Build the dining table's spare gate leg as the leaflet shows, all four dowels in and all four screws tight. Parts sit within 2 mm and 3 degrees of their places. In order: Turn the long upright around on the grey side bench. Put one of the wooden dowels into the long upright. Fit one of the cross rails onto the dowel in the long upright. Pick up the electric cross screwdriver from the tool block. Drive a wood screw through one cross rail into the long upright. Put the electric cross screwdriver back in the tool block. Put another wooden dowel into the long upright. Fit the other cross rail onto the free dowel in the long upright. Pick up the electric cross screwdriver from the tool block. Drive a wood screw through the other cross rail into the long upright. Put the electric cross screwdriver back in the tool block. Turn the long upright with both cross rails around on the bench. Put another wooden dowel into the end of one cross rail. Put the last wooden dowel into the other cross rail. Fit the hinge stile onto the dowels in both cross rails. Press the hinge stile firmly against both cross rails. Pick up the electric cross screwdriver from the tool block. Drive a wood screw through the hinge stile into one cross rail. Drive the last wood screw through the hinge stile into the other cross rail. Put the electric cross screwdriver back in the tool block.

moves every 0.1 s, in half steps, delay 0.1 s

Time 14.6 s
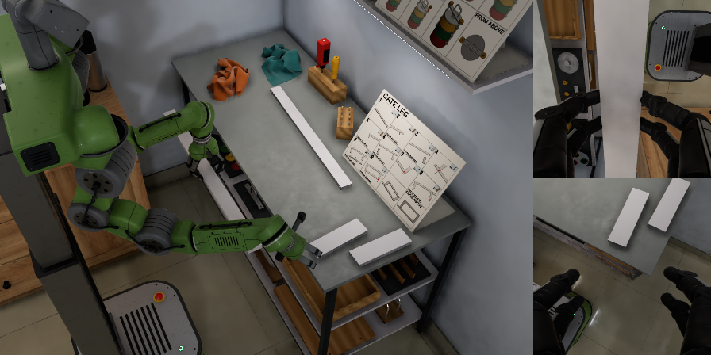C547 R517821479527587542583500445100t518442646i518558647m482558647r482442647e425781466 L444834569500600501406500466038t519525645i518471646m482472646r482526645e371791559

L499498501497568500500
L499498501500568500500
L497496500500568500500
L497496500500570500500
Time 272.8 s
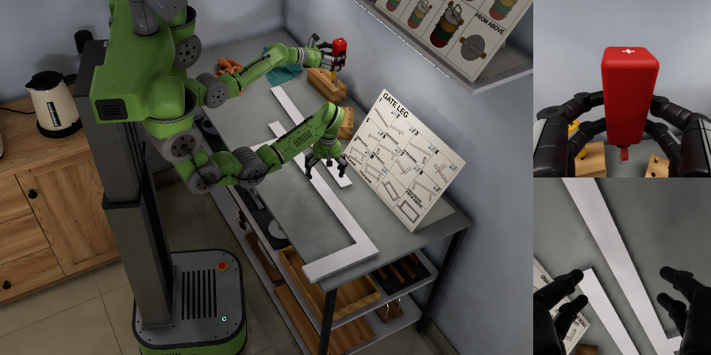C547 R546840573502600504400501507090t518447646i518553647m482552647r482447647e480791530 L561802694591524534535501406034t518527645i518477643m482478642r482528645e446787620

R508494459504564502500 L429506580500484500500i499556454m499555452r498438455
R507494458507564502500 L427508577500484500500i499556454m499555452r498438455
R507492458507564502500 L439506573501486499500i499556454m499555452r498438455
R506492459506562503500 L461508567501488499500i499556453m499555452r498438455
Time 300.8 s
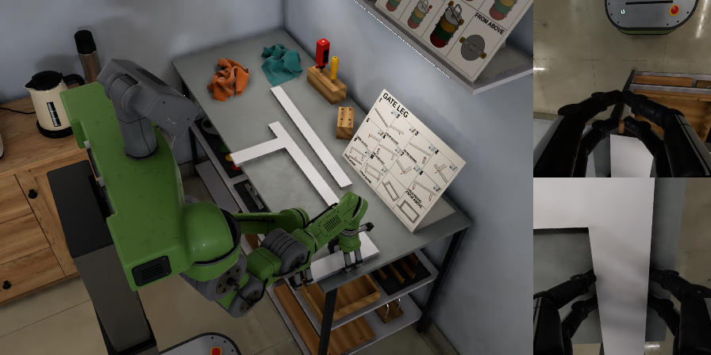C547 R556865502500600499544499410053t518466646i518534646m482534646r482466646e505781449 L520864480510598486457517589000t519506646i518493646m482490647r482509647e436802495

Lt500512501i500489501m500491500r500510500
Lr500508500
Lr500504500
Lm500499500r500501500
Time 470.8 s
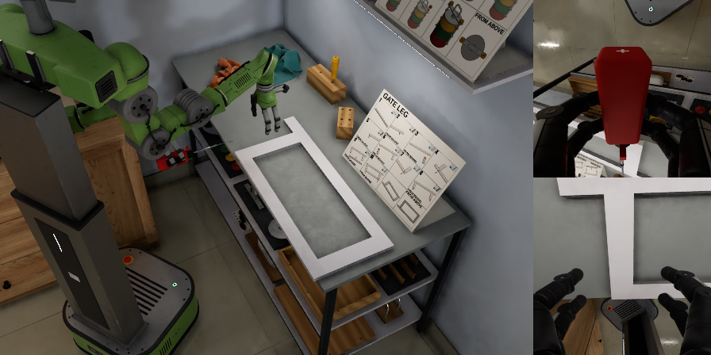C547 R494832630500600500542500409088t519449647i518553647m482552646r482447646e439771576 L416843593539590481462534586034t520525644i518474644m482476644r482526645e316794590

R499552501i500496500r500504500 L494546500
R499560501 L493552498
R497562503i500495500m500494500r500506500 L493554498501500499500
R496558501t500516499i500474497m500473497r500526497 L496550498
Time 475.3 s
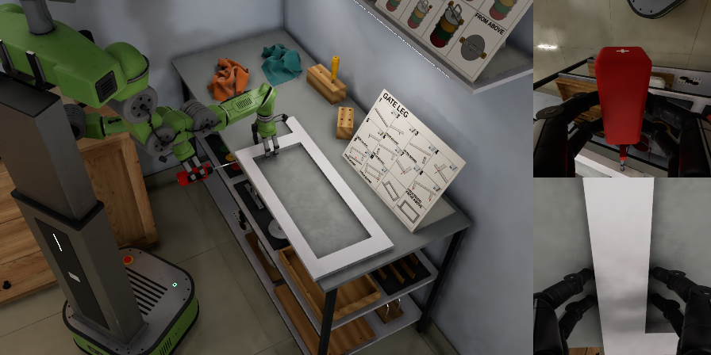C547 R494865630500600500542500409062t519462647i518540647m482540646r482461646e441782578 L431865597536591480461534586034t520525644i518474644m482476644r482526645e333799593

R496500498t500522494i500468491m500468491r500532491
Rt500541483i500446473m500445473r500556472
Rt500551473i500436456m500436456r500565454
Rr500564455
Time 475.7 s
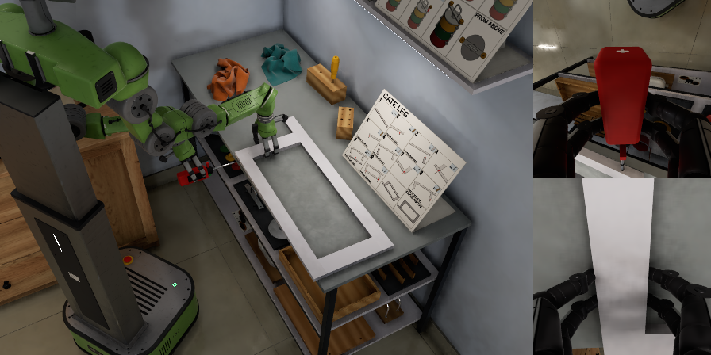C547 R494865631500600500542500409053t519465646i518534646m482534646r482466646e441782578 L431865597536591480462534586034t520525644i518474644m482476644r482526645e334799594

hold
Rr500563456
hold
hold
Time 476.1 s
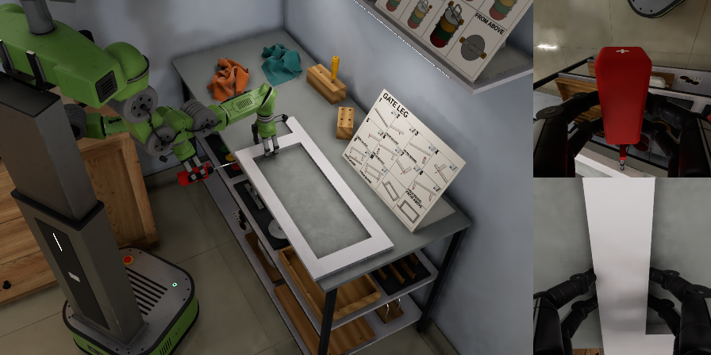C547 R494865630500600500542500409053t519466645i518534645m482534645r482466645e441782578 L431865597536591480462534586034t520525644i518474644m482476644r482526645e334799594

R494500497 L501496501
R490502495 L506494503
R489504494 L507492504
R486506494 L510488505
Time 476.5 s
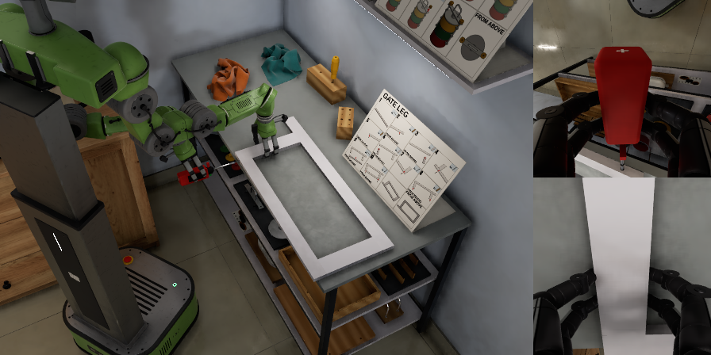C547 R494865630501600500542500409053t519466645i518534645m482534645r482466645e440783577 L432865597535591480462534586034t520525644i518474644m482476644r482526645e334799594

R483508491 L514486506
R481510491 L517486509
R478512488 L521484511t498455471i500558455m500557455r500441453
R475514488 L525482509
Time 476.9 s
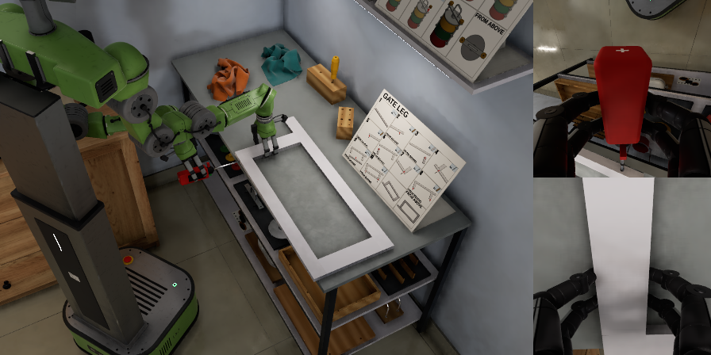C547 R494865630501600501542500409053t519466645i518534645m482534645r482466645e440783577 L432865597534592479462534586034t520525644i518474644m482476644r482526645e336799594

L525482509
L527482511
R475514488498498504500
L527482511
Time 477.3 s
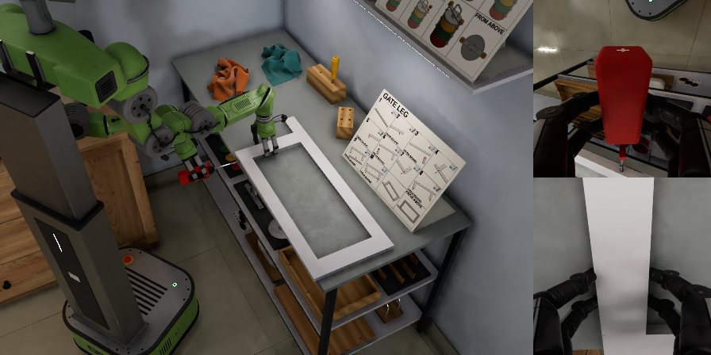C547 R494865630502600501542500409053t520466645i518534645m482534645r482466645e440783577 L432865598534592479461534586034t519525644i518474644m482475644r482526645e336798594

hold
hold
L527482511
hold
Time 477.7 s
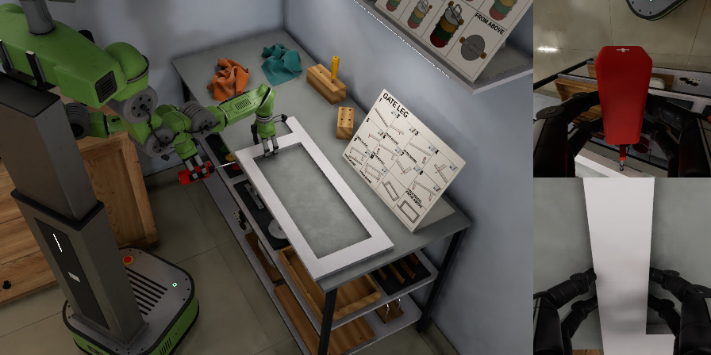C547 R494865630502600501542500409053t520466645i518534645m482534645r482466645e440783577 L433865598534592479461534586034t519525644i518474644m482475644r482526645e336798594

L527484511
hold
hold
L527482511
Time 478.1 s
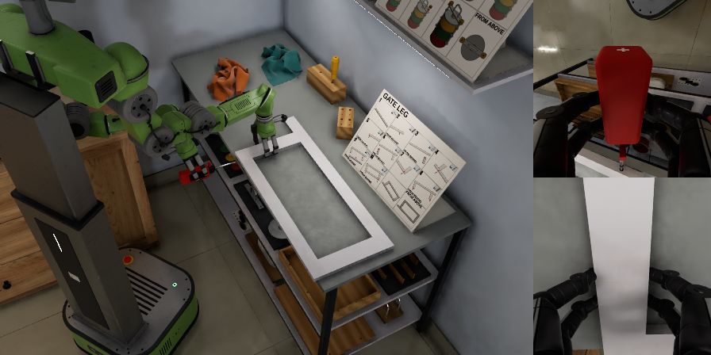C547 R494865630502600501542500409053t520466645i518534645m482534645r482466645e440783577 L433865598534592479461534586034t519525644i518474644m482475644r482526645e337798594

hold
L527482511
hold
L527484511
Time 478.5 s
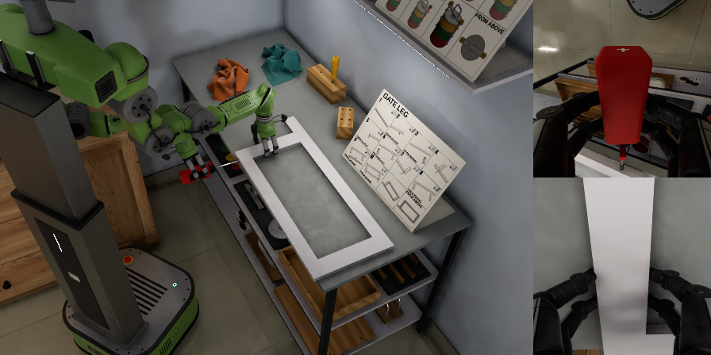C547 R494865630502600501542500409053t520466645i518534645m482534645r482466645e440783577 L433865598534592479461534586034t519525644i518474644m482476644r482526645e337798595

hold
hold
L527482511
hold
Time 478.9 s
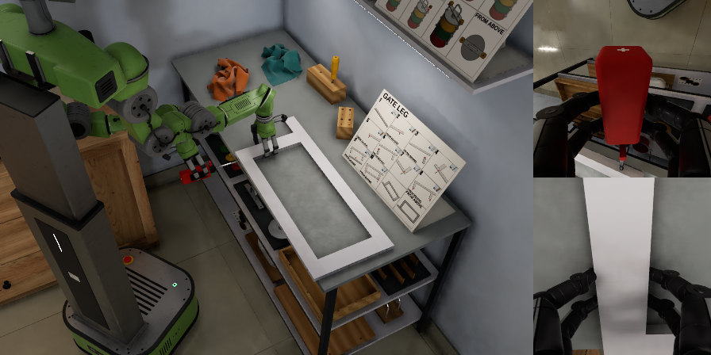C547 R494865630502600501542500409053t520466645i518534645m482534645r482466645e440783577 L434865598534592479461534586034t519525644i518474644m482475644r482526645e337798595

L527482511
L529482511
hold
L527482511
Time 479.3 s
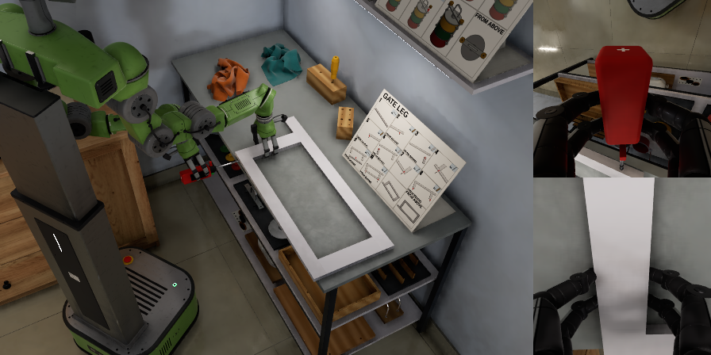C547 R494865630502600501542500409053t520466645i518534645m482534645r482466645e440783577 L434865598534592478461534586034t519525644i518474644m482476644r482526645e338798595

hold
hold
hold
hold
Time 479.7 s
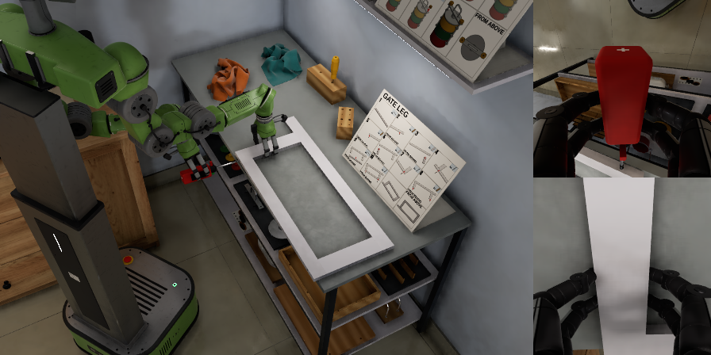C547 R494865630502600501542500409053t520466645i518534645m482534645r482466645e440783577 L434865599534591478461535585034t519525644i518474644m482476644r482526645e338798595

L524484508
R475516488
L524484508
hold
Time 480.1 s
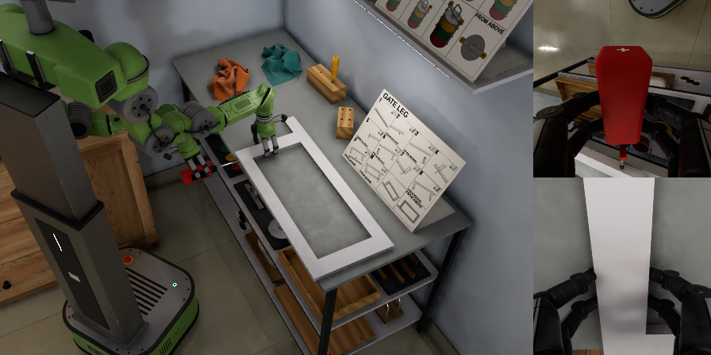C547 R494865630502600501542500409053t520466645i518534645m482534645r482466645e440783577 L435865599534591478461535585034t519525644i518474644m482476644r482526645e338798595

hold
L522484509
L522484509
L522484509
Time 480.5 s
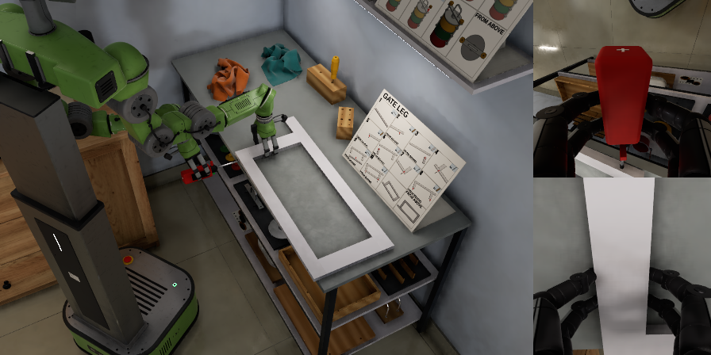C547 R494865630501600501542500409053t520466645i518534645m482534645r482466645e440783577 L435865599534591478461535585034t519525644i518474644m482476644r482526645e339798595

L522484509
hold
L522484509
hold
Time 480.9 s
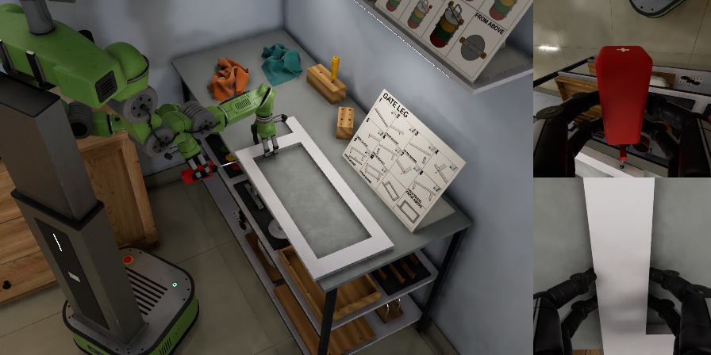C547 R494865630501600501542500409053t520466645i518534645m482534645r482466645e440783577 L435865599534591478461535585034t519525644i518474644m482476644r482526645e339798595

L522484509
hold
hold
hold
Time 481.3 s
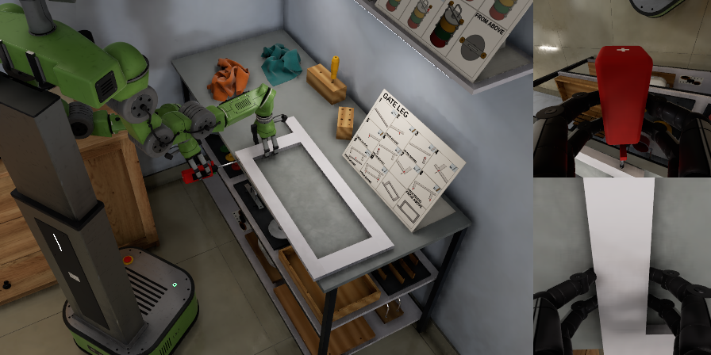C547 R494865630501600501542500409053t520466645i518534645m482534645r482466645e440783577 L436865599534591478461535585034t519525644i518474644m482476644r482526645e339798595

L521484508
hold
L521484508
L522486509
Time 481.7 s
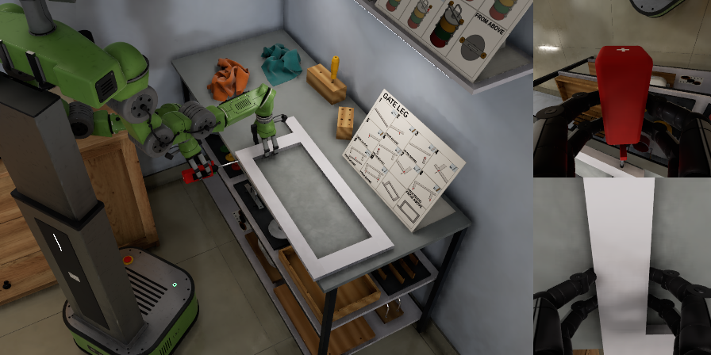C547 R494865630501600501542500409053t520466645i518534645m482534645r482466645e440783577 L436865599534591478461535585034t519525644i518474644m482476644r482526645e339798595

hold
L522484509
hold
hold
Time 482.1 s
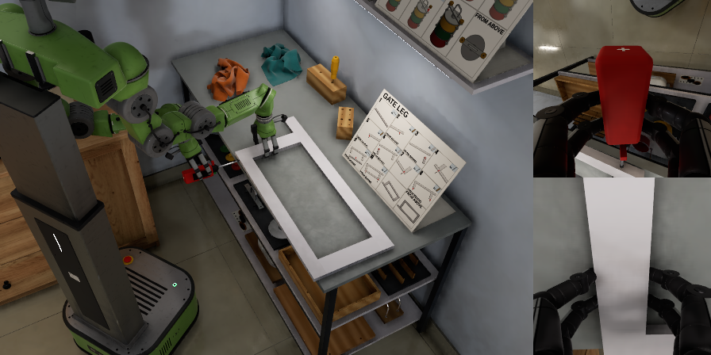C547 R494865630501600501542500409053t520466645i518534645m482534645r482466645e440783577 L436865599535591478461535585034t519525645i518474644m482476644r482526645e340798595

hold
hold
L522484509
hold
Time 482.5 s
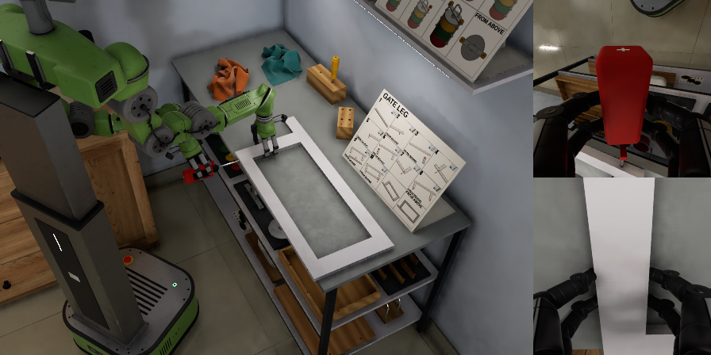C547 R494865630501600501542500409053t520466645i518534645m482534645r482466645e440783577 L436865599535591478461535585034t519525645i518474644m482476644r482526645e340798595

L522486509
hold
L522484509
hold
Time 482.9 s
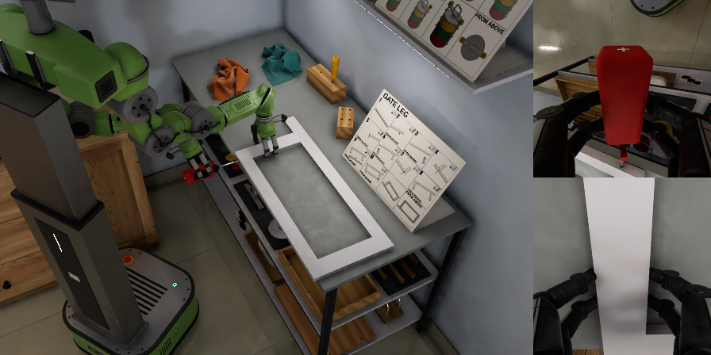C547 R494865630501600501542500409053t520466645i518534645m482534645r482466645e440783577 L437865599535591478461535585034t519525645i518475644m482476644r482526645e340798596

L522484509
hold
L522484509
hold
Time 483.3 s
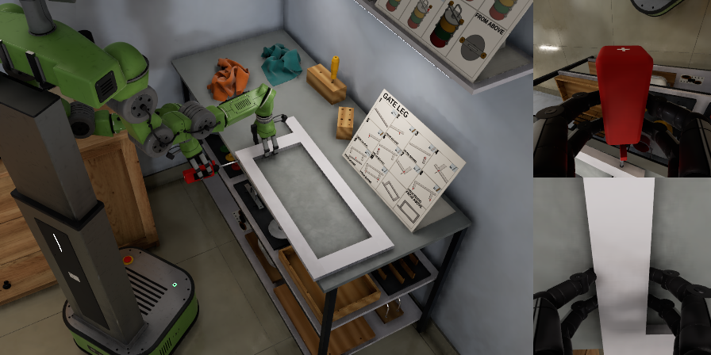C547 R494865630501600501542500409053t520466645i518534645m482534645r482466645e440783577 L437865600535591478461535585034t519525645i518475644m482476643r482526645e340798596

Lt500454471m500556457
hold
L522484509
L522484509
hold
hold
hold
hold
L524484511
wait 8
R478514488 L521484508
R479512489 L518486508
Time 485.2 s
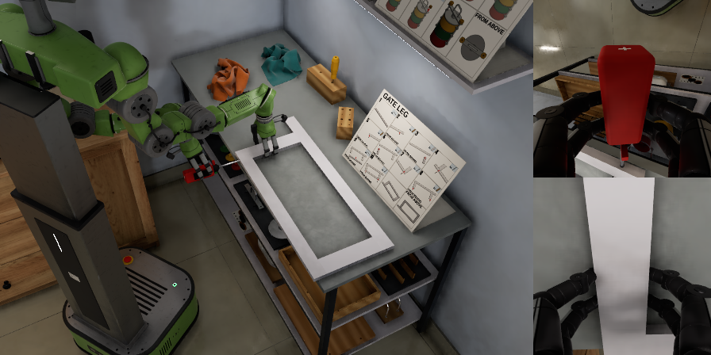C547 R494865630501600501542500409053t520466645i518534645m482534645r482466645e440783577 L437865600535591478462535585034t520526645i518475643m482477643r482527645e341798596

R483510491 L514488506
R488506492 L510490505
R490504495 L506492500
R494502497 L500494500
